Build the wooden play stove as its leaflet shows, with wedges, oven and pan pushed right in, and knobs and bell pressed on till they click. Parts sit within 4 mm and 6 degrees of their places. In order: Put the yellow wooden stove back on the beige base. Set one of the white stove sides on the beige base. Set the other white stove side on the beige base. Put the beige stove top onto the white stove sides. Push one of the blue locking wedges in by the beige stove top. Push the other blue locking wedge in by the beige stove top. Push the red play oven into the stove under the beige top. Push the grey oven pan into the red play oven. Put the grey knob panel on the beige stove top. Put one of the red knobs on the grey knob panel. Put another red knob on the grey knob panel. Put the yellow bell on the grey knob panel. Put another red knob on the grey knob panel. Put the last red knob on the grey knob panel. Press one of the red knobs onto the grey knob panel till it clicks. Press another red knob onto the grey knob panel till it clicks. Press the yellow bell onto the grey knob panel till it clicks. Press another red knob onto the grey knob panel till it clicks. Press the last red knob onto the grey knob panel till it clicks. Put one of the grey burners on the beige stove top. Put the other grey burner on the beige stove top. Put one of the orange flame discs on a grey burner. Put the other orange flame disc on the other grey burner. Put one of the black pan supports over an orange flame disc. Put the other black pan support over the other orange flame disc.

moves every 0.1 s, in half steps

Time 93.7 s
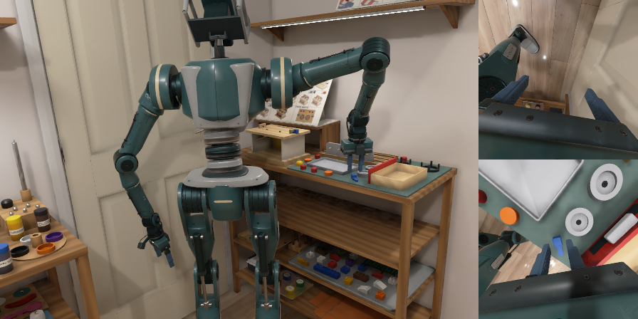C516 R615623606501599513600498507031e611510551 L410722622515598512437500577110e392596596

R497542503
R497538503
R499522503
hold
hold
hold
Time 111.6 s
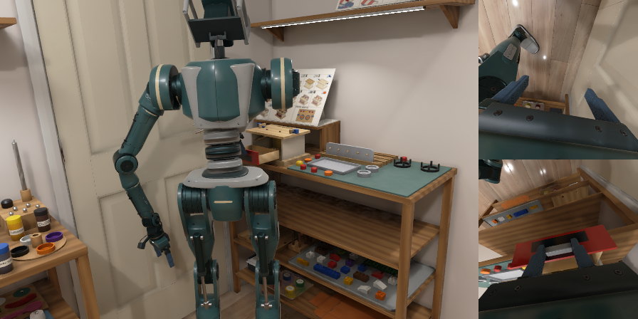C516 R502615669537588529436501577049e547533667 L410722622515598512437500577110e391597595

R508498508
R508498508502500499500
R508500508
R507500506
R507498506
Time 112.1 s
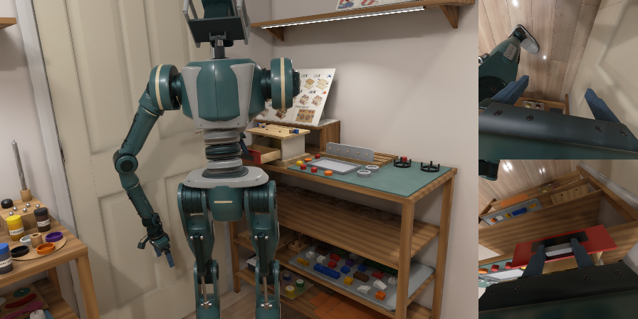C516 R505615671537588530436501577049e549533667 L410722622515598512437500577110e391597595

R508498508
R508498508
R507498506
R499500498
hold
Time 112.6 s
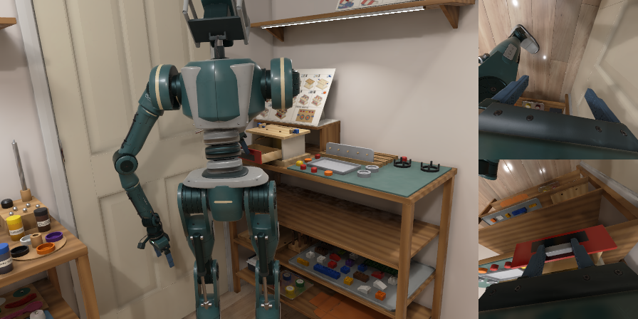C516 R505615672537588529437501578049e550533667 L410722622515598512437500577110e391597595

hold
hold
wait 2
R502498499
R504498500
R505498502
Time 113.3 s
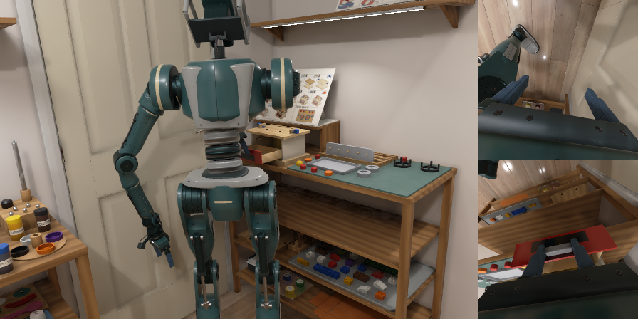C516 R506615671537588530436501577049e550533667 L410722622515598512437500577110e391597595

R508498503
R508498503
hold
R505498502501498497500
hold
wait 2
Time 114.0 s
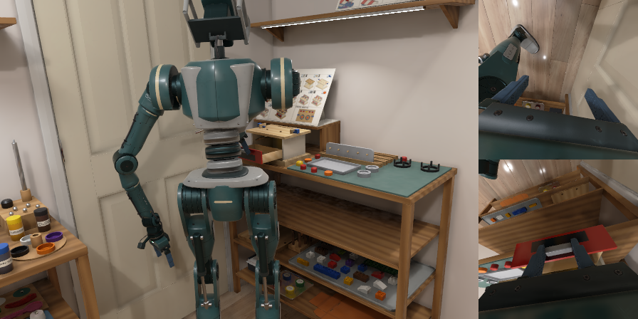C516 R506615671537588529437501577049e551532667 L410722622515598512437500577110e391597595

R520500517
R537500530
R545500540
R545500540
R545498540
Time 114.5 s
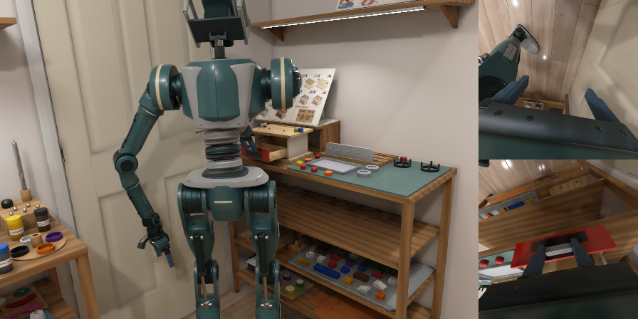C516 R516615679538588530436501577049e559530666 L410722622515598512437500577110e391597595

R543498536
R542498537
R542500537
R540500533
R536500528
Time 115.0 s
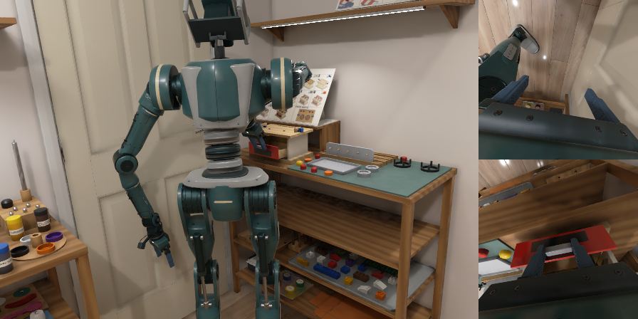C516 R527615689537588530435501576049e569528664 L410722622515598512437500577110e391597595

R522498517
R509498505501504497500
hold
hold
R503498497
R506500500501500497500
